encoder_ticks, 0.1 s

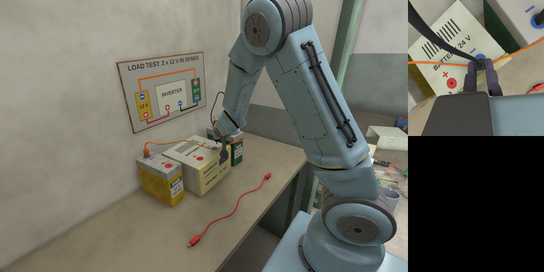R joints -15 24 -31 130 7 -20 20, 552 -129 204, 66 -32 -68, -44 -90 0, 15. Torso joints 526. Base. Camera 66 428 576, 63 -64 -44, -73 -68 -6
1872,2322,1692,3532,2129,1823,2281,15,526,0,0,2048

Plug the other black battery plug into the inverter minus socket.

1874,2352,1694,3532,2154,1753,2300,0,526,0,0,2048
